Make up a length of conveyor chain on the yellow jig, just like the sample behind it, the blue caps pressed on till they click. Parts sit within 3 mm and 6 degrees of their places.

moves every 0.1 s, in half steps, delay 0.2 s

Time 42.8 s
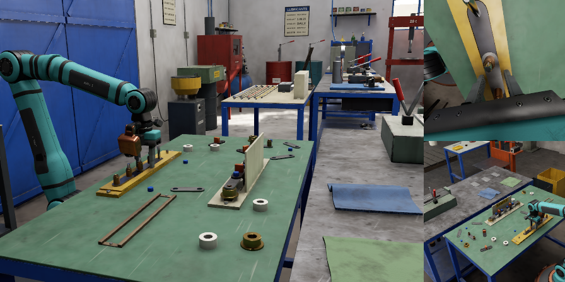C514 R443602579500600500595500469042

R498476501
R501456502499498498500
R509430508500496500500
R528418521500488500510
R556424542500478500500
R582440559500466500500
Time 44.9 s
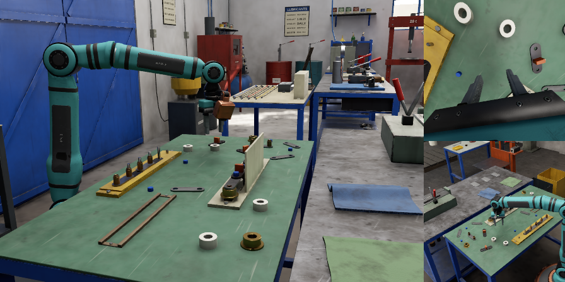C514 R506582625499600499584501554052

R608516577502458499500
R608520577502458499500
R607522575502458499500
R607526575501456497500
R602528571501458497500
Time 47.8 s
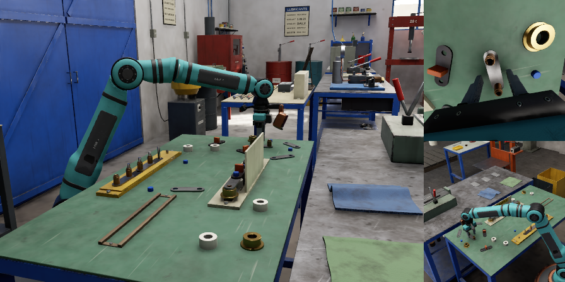C514 R554603659500600500532500595052

hold
hold
hold
R497496499500500500470
hold
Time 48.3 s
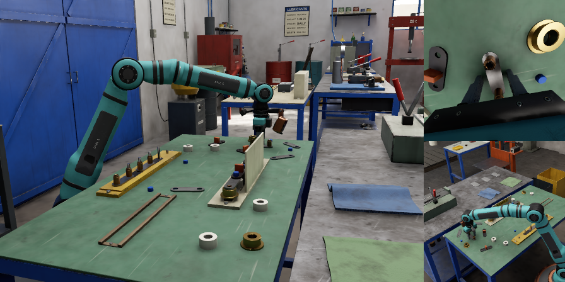C514 R554606659500600500532500595052

hold
hold
hold
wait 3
R491480496500504500500
R479464491499508498500
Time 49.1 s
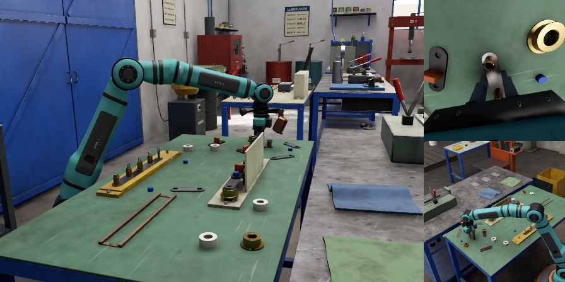C514 R554606659500600500532500595031

R454446480499518498500
R430440471500530500500
R408442460500540500500
R396448455500546500500
R390454452500548500500
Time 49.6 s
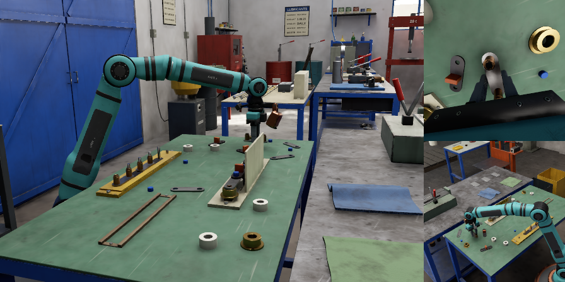C514 R546599655500600500543500590031

R387458451500548500500
R386462450500550500500
R386466450500550500500
R386470450500550500500
R387472451500548500500
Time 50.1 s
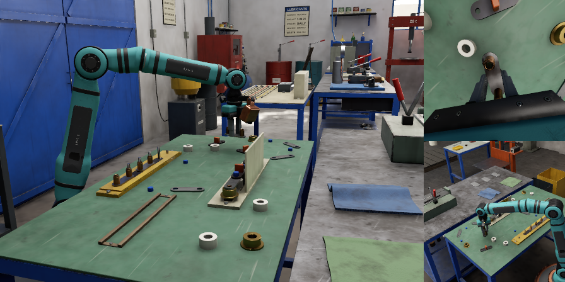C514 R523590645501600500572500569031

R384476451499548503500
R384476451499550503500
R386480450499550503500
R387482451500550500500
R387484451500548500500
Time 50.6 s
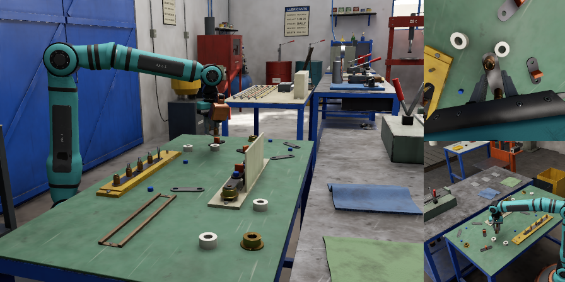C514 R499585635500600500592500538031

R387486451500548500500
R387490451498550501500
R386494450498550501500
R386498450498550501500
R388502453500548500500
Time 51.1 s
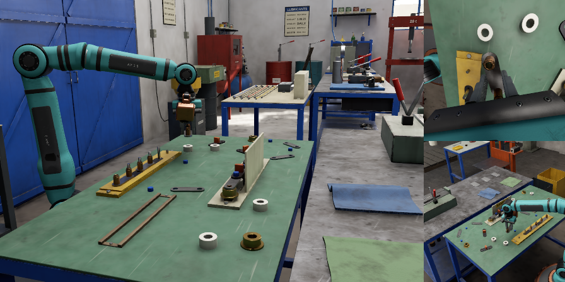C514 R476583624500600500600500503031

R403508459500542500500
R424514467500532500500
R454516480499520503500
R476516491
R492510498
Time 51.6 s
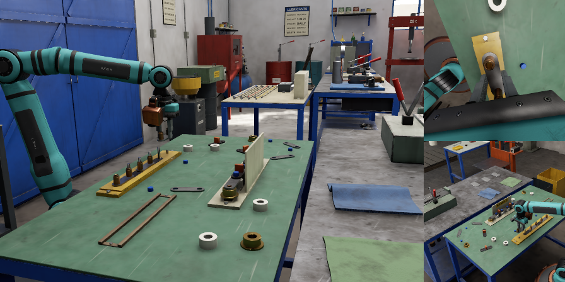C514 R456585615501600500596499472031

R497504499500500500500
R498500501
hold
hold
R498496501
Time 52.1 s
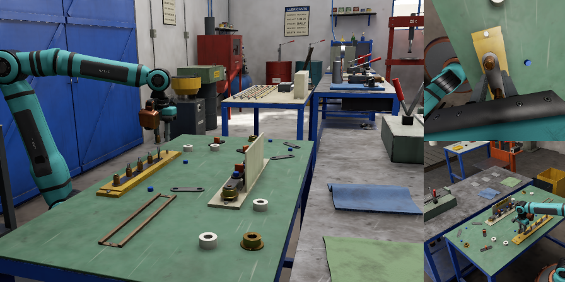C514 R454587614500600500595500469031

hold
R499496503
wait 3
R498506501
R498518501
R499528503
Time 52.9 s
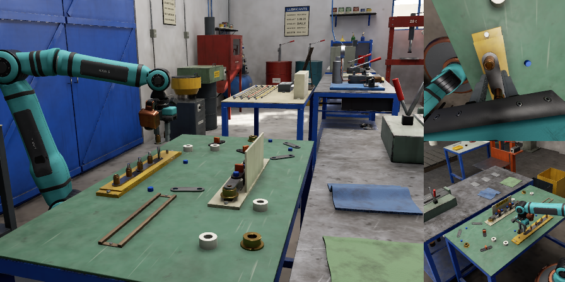C514 R454587615500600500595500469031

R498534501
R498540501
R497546499
R500544500
R498540501
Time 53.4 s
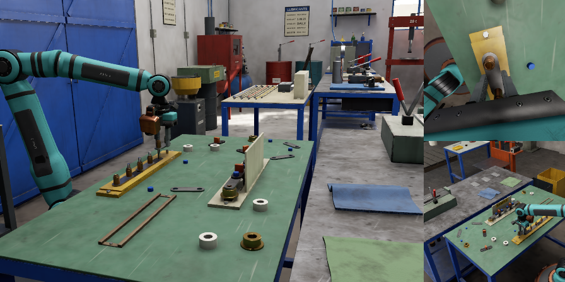C514 R454592615500600500595500470031

R498528501
R498520501
R498510501
hold
hold
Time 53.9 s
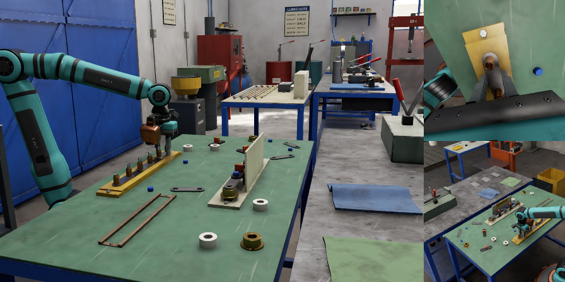C514 R454601615500600500595500469031

hold
R500502500500500500511
hold
hold
hold
R498498501
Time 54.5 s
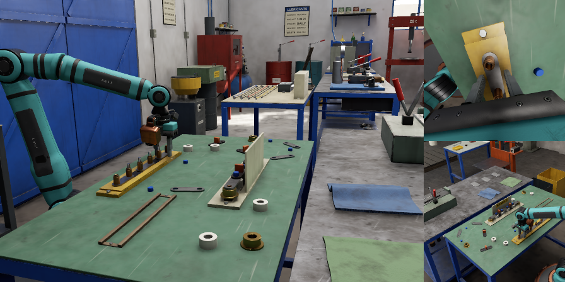C514 R454602615500600500595500469042

R498484501
R499464503
R514440513
R534430527500502500520
R563436547500504500500
R585450564500504500500
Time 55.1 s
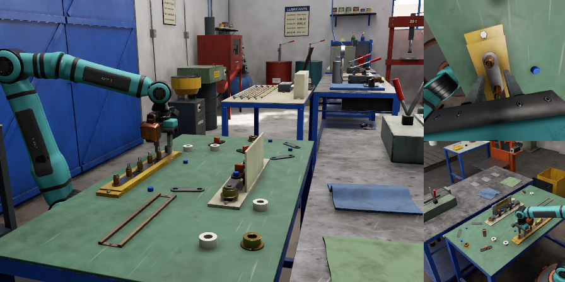C514 R455598615500600500595500469042

R601466576500506500500
R606476580500506500500
R607484582502506499500
R607488582502506499500
R607492582
